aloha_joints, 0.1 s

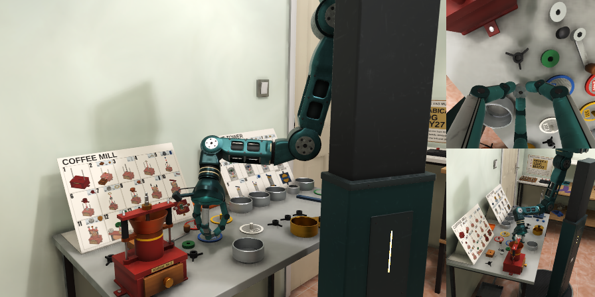R joints -66 6 88 40 -91 96, 150 336 64, 0 -1 -100, 89 -46 0, 21, tips 0 -19 151, 17 10 152, -16 9 151. Torso joints 795. Base. Camera -766 576 481, 94 -29 -18, -30 -95 -2
[-1.158, 0.103, 1.530, 0.697, -1.582, 1.668, 0.14, 0.000, -0.019, 0.151, 0.017, 0.010, 0.152, -0.016, 0.009, 0.151, 0.795, 0.000, 0.000, 0.000]

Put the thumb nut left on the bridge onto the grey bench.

[-1.157, 0.107, 1.415, 0.693, -1.500, 1.582, 0.04, 0.000, -0.010, 0.148, 0.005, 0.003, 0.146, -0.005, 0.002, 0.145, 0.795, 0.000, 0.000, 0.000]
